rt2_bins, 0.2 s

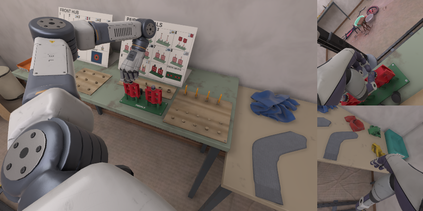R 425 -441 254, 0 0 -100, 100 0 0, 96, tips 15 -12 123, 21 106 124, 4 106 125, -13 107 122, -28 104 102. L 393 555 114, 1 0 -100, 96 27 0, 2, tips 18 -35 107, 18 -58 109, 7 -45 62, -10 -42 56, -22 -41 51. Base. Head 47 46. Camera 104 59 536, 47 51 -72, 74 -68 0

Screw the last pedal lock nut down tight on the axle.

0 128 128 128 128 128 128 0 128 128 128 128 128 128 128 128 128 128 128 128 128 128 128 128 128 128 128 128 128 235 128 132 128 127 124 127 128 128 128 128 128 128 128 128 128 128 128 128 128 128
